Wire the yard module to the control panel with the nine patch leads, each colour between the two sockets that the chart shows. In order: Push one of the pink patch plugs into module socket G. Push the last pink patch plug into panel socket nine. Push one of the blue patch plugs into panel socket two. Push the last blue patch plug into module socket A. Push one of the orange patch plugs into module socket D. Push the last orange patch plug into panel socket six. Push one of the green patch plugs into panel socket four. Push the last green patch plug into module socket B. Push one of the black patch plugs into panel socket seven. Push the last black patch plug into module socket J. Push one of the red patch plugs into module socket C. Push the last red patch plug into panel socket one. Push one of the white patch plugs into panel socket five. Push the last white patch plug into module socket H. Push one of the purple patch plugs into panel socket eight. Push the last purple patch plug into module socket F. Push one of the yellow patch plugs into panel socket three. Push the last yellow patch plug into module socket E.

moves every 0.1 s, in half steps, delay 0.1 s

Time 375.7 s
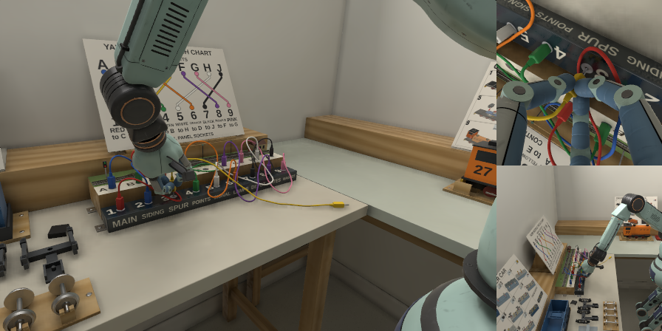C519 R458565399506582557408526472004t500487646i503502643m490508646e505446343

R499506504
R499506504
R499506504
R500510502
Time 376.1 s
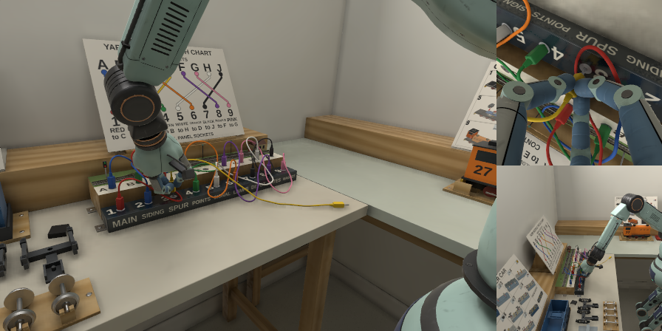C519 R458566400505583555407525471003t500487646i503501643m490508646e505446344

R502512502t500507497i496498498m509492495
R502512502i495497497m510492494
Rt500509496i494497497m511491493
R500508502
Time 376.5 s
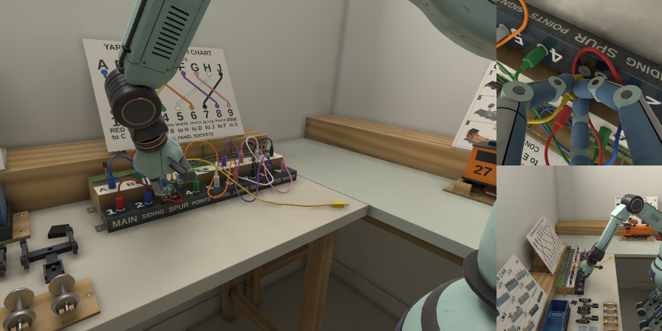C519 R458567400505583555407525471003t500487646i502501642m490508646e504447344

hold
hold
R502508502
R502510502
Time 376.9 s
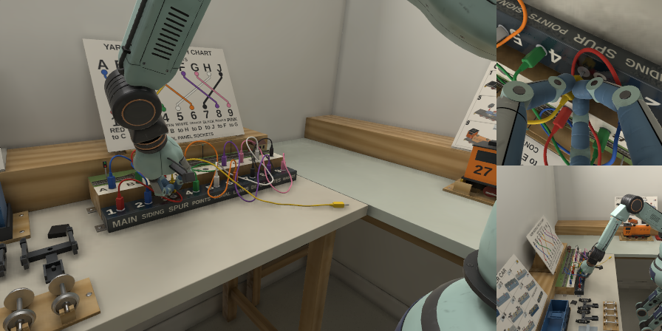C519 R458568400505583555407525471002t500487646i501500642m490508646e504447344

R500512502
R500512502
hold
hold
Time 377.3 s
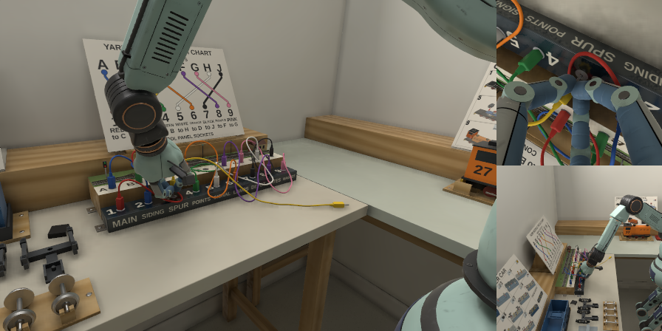C519 R458569400505583555407525471000t500488645i500499641m492507645e503448344

Rt500499501i506504505m498499501
Rt500502499i502502502m503496498
Rt500506497i498499499m507494496
Rt500505498i499500499m506495497
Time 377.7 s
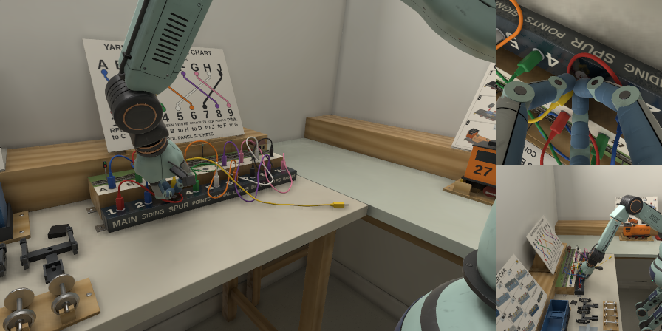C519 R458569401506583555407525471002t500488646i502501644m490507646e503448344

R500498500t500500499i505503502m500499499
R500494502492500501500t500496501i511507503m496501500
R501488504480500501500t500495501i512507503m495502501
R503484507471500502500m495502501
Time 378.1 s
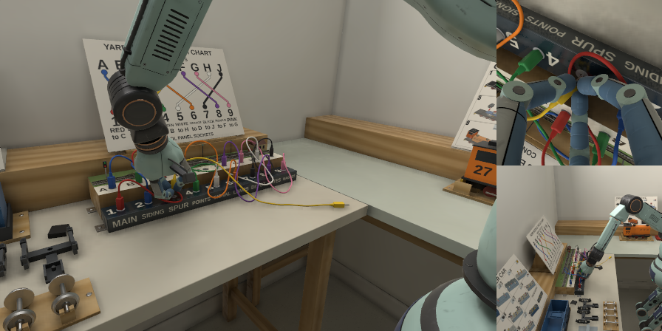C519 R458568401505586551407523470008t500486646i508505645m489507646e504448345

R503484509467500503500
R501484508467498505500
R501486508469498503500
R501486508469500503500
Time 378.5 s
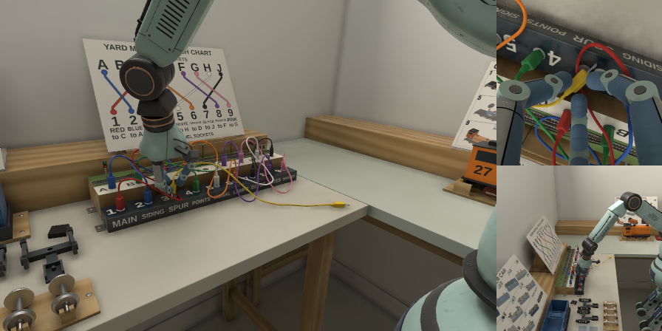C519 R458565402503595530407514466018t500483647i514508647m485508647e509445349

R501486508467500503500t500503500i498499500m502499500
R501488506467498503500t500505500i496498500m504498500
R501494504469498503500t500505500i496498500m504498500
R501498504479500503500t500504500i496498500m504498500
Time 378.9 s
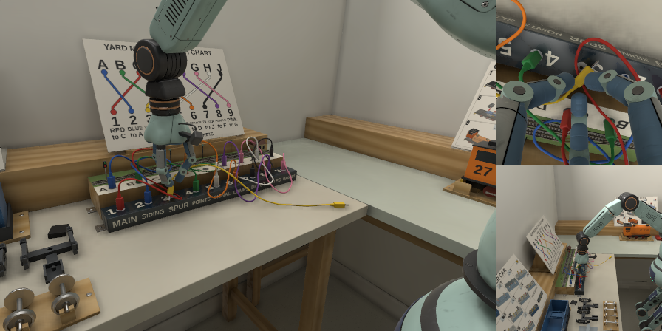C519 R458563403501600506407503463012t500487647i512507647m487507647e512447354

R500500502492500501500t500503499i495497498m505497498
R500504498t500501500i499499500m501499500
R500508498m501500500
R500514500i501500501m500500501
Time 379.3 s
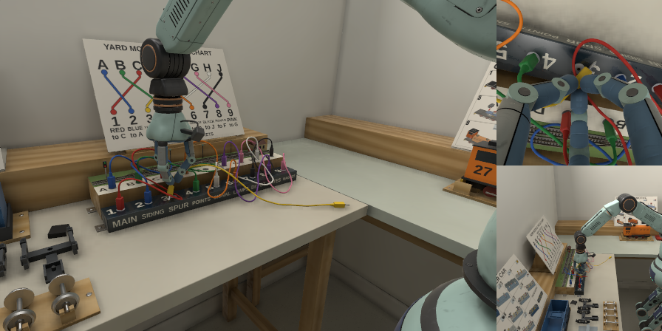C519 R458563402500600500407500463005t500490647i509505646m491505646e512450357

R500516500
R500514500
R500514500
R500512500
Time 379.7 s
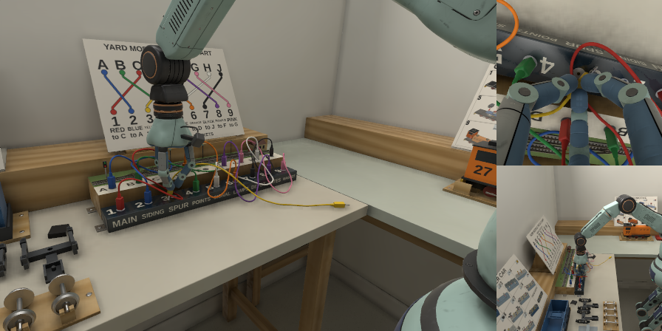C519 R458566403500600500407500463004t500489647i510505647m493504646e511451358

R500510500m498501501
hold
Rm496502502
Rm495503503
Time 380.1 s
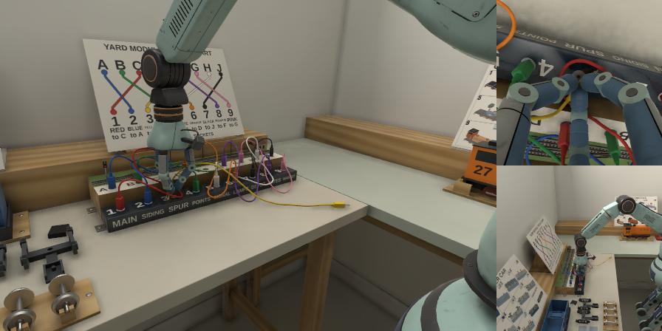C519 R458567402500600500407500463003t500489647i510505647m494503645e511452358

Rm494503503
Rm494504503
R500498500t500492500i506504500m486508503
R500488500m484509503
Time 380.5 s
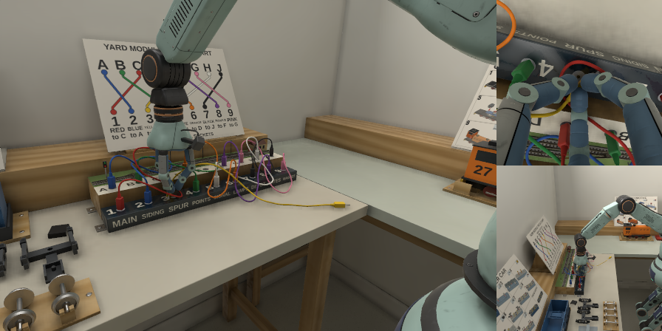C519 R458567402500600500407500463004t500489647i510505647m493504645e511452358

R500480500m484509502
R500478500i503502500m495503500
R500484500m503498499
Rm506497499
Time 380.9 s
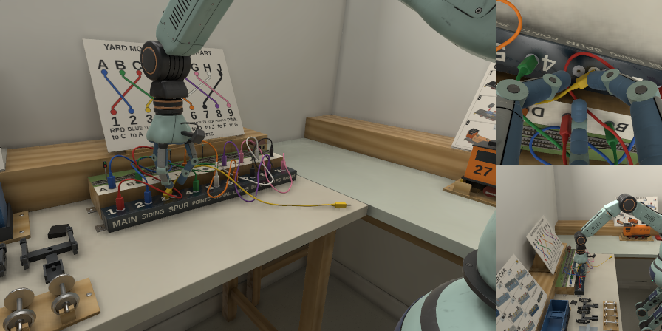C519 R458563402500600500407500463024t500482647i516509647m479512647e512449357

Rm505497499
hold
hold
R500504500495500507500
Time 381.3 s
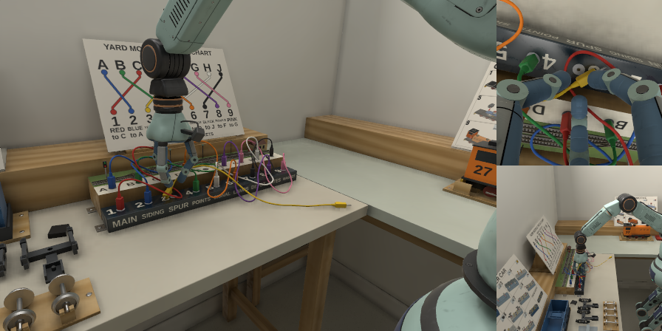C519 R458563402500600500407500463021t500482647i516509647m484509647e512449357

R498508500490500515500
R498512500485498520500
R498514498480498523500
R498516498480498525500
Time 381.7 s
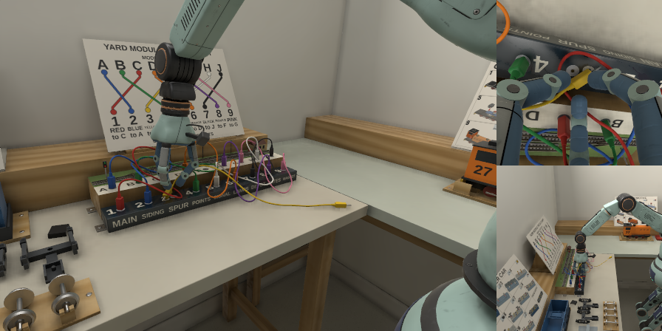C519 R458565402487598489409484463021t500482647i516509647m484509647e515450361

R498516498482498526500
R498514498484500522500
R498510500487500516500
R498506500493500509500
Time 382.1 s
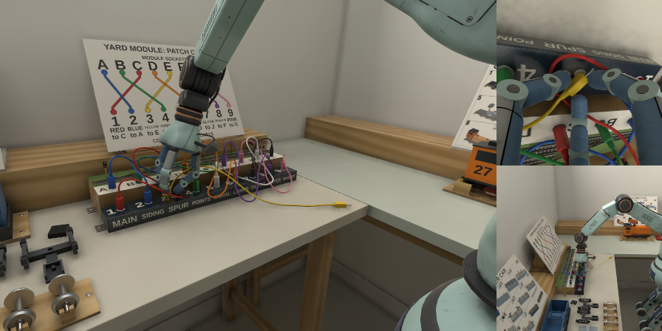C519 R457568401473594478412466465021t500481647i516509647m484509646e517452364

R500502500
Rm498501501
hold
hold
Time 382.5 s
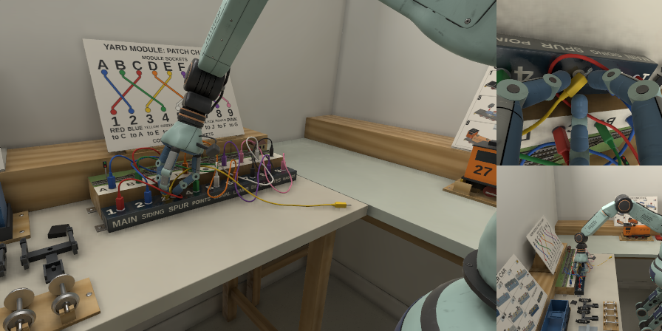C519 R457568401470593476413464466020t500481647i516509647m485509646e518453366

R500502500501498504500
R502504500502494512500
R502504500503494517500m498501501
R502504500505494517500m498500501
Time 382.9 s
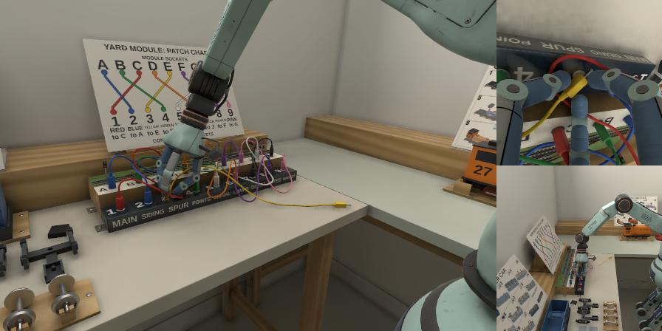C519 R457569401465591477417459463021t500482647i516509647m485509647e519453366

R502502500505494517500
R502502502503494517500
R502502500502496512500m499500500
Rt500502500i498499500m503498500
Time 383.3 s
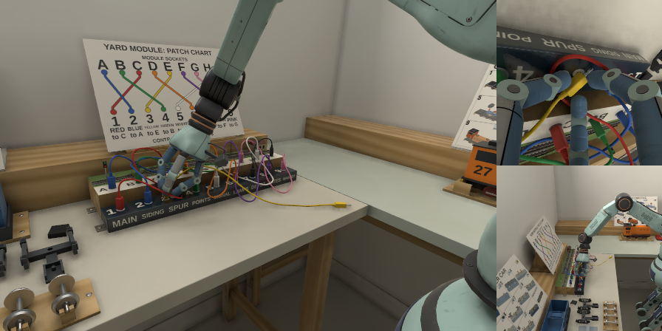C519 R457569401455587478424450458021t500482647i516509647m483509647e521452367

R500506502500498502500t500505500i496497500m506497499
Ri496497500
Rt500505500i495497500m506497499
R500502500t500499500i495498500m501500500
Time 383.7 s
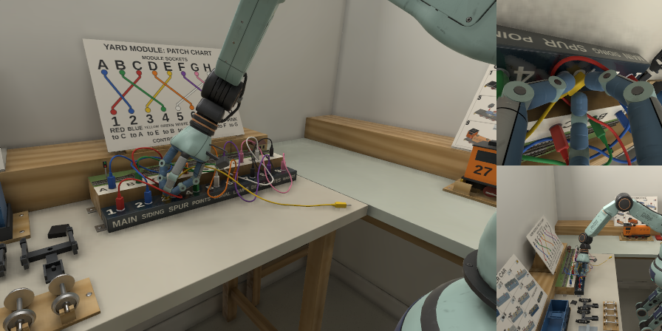C519 R457569401455586478425450457012t500487647i513507647m488507647e522452367

Rt500499500i495498500
Ri495497500
Rt500502499i497498498m502498499
Rt500506497i493496495m508495496
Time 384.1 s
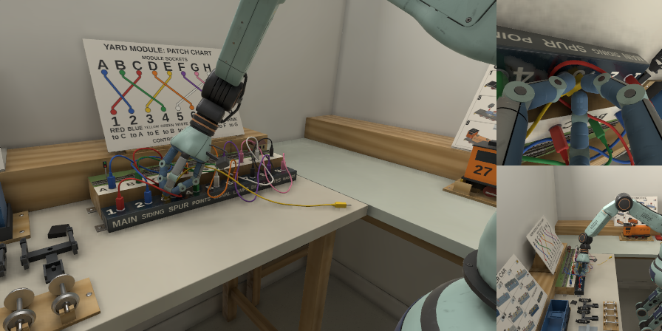C519 R457569401454586478425449457008t500487646i508505647m489507647e522452367

Rt500509496i489493493m512493494
Rt500507497i492495495m510494495
Rt500505498i493496496m508495495
R498502500
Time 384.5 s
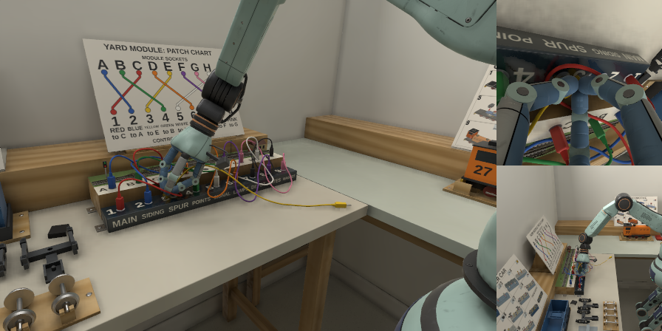C519 R457569401454586478425449457003t500491645i506503646m490506647e522452367

hold
Rt500505498i493496495m510494494
Rt500506497i491495494m511493493
Rt500507497i490494494m512492493
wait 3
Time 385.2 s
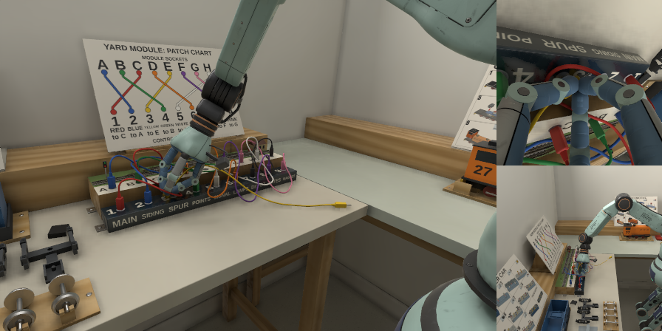C519 R457569401454586478425449457002t500491645i506503645m490507647e522452367

R500502500500506500500m513492492
R501502496500514500500
R501502494500522500500
R501502492500528500500i492495495m511493494
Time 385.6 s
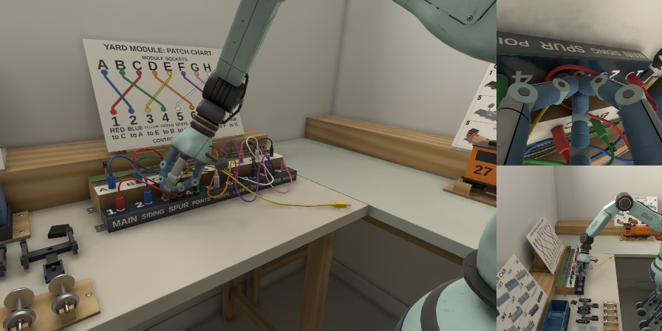C519 R457569401452586482421449465002t500492645i505503645m491507647e522450366

R502502490500530500500i491495494m512492493
R502502488500532500500t500507497i490494494m512491492
R502502488500534500500t500506497i492495495m511492493
R502502488500534500500t500507497i491494494m512491492
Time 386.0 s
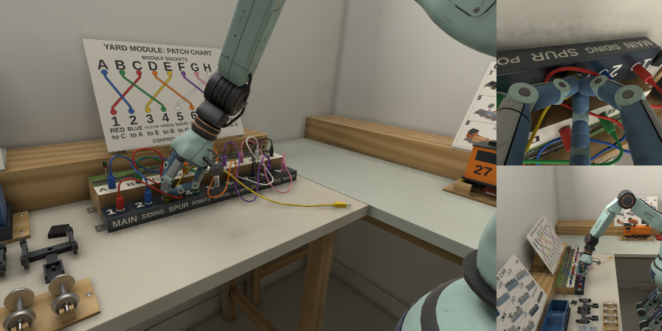C519 R457569399450586493416449482001t500492645i505503645m491507647e522447363

R500502488500534500500m513491492
R500502490500534500500
R502502490498532500500
R502500490498528500500i490494494
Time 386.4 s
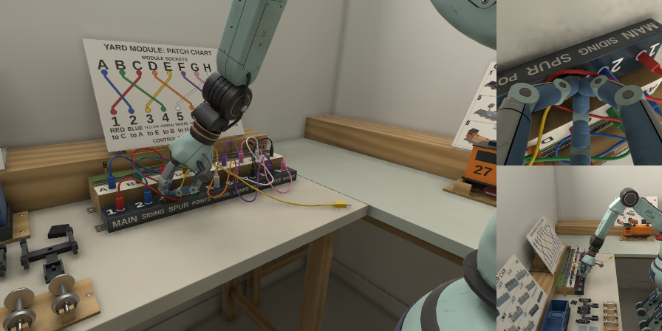C519 R457569397449586506414449504001t500492645i505504645m491508647e522443359

R499500494500520500500
R499502496500514500500t500506497i492495495m511491493
R498502498500508500500t500504498i494496496m509492494
Rm509493494
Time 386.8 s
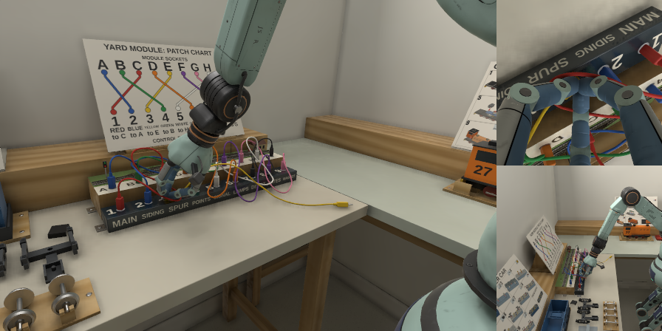C519 R458569396451586513416449517001t500492645i504504645m491507647e521441356

R500500500t500501499i498498498m505495496
R500498500t500494500i506502500m498499498
R500494500t500490501i511505501m494502499
R500490500t500491502i510506502m493502500
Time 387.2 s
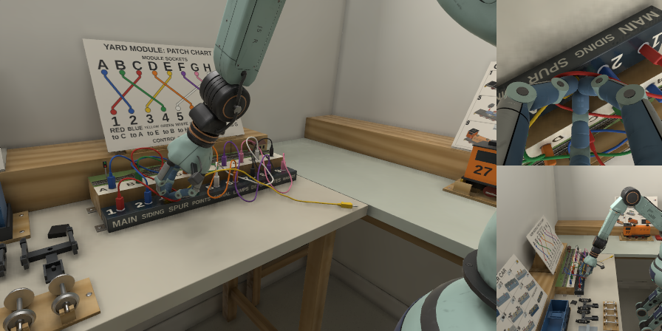C519 R458569396451586513416449517008t500487645i509505645m489507646e521441356

R502482502496502499500
R501474504492502501500
R503478507482506501500i502501500
R503488509471510502500
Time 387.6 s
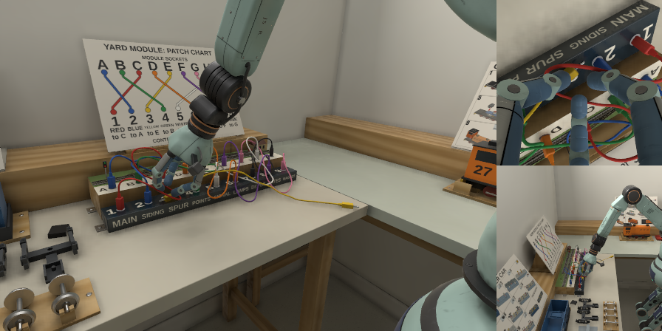C519 R458565396451586510416450521020t500481647i515509647m484509646e523439355

R504496511467510503500
R506498511465510503500
R506496511465510503500
R506494511467510503500
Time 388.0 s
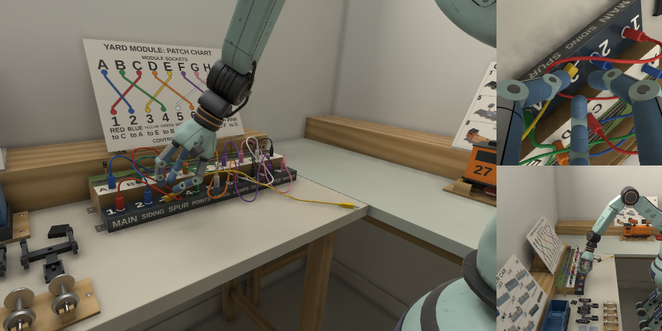C519 R459563398450586492419456539021t500481647i516510646m484509646e525441360

R506496511467510503500
R506496511467510503500
R503496509473508504500
R503498507479506503500
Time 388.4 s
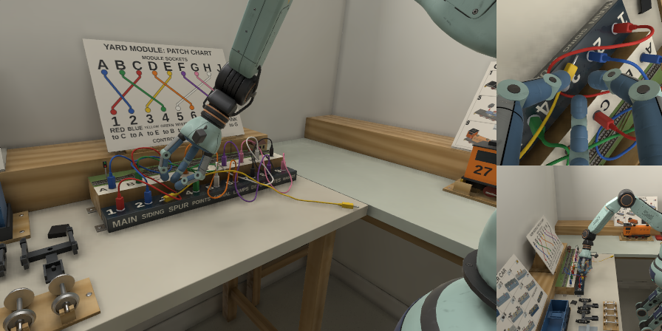C519 R460562400447581476424466555021t500481647i516510646m484509646e526447366

R502498502490504500500
hold
R500500500
hold
R500502500
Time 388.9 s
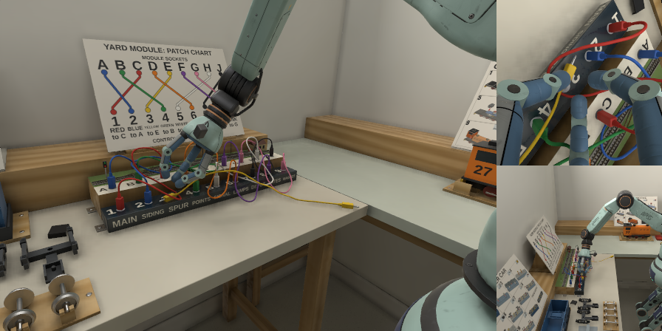C519 R460562401446579472425470559021t500481647i516510646m484509646e527449368

R494506497503494496500
R491512495505490491500
R487516494508486485500
R485516494510484485500
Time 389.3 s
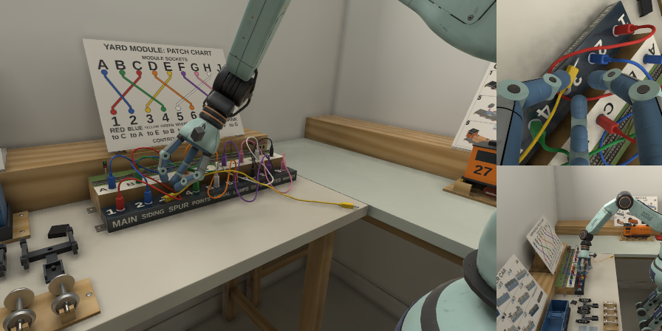C519 R459564400451582471421472554021t500481647i516510646m484509646e525450368

R488518496508488489500
R494520497503492492500
R496522497
R498522498
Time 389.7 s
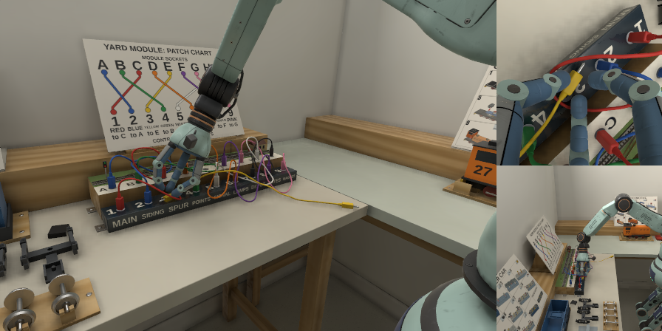C519 R457568399460587471414476546021t500481647i516510646m484509646e521453368

R500516500
R500510500t500506500i496498501m503499501
R498510502500500498500i496498500
R498510502t500504500i496497500m504498500
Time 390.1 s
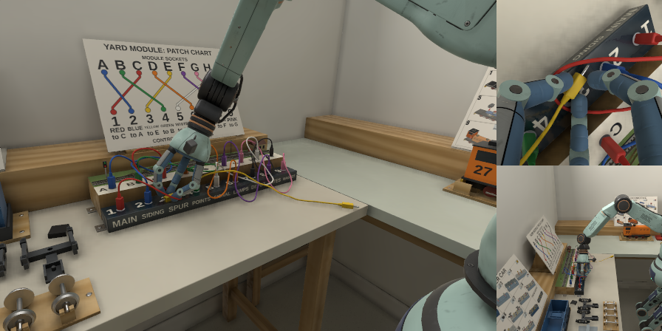C519 R458570399460587471414476546016t500486646i515509647m486509647e520454368

R498510500t500497500i495497499m498500500
hold
Ri495497500m498499500
hold
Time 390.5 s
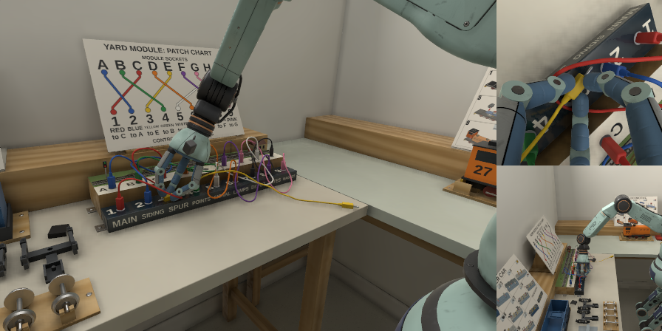C519 R457570399460587471414476546012t500486645i512506647m487509646e520454368

hold
R500506500500500500500t500495501i506504499m496501500
R500504500t500494501i507505498
R500500500i508505499m496502501
R500496500t500494502i504503500m495502501
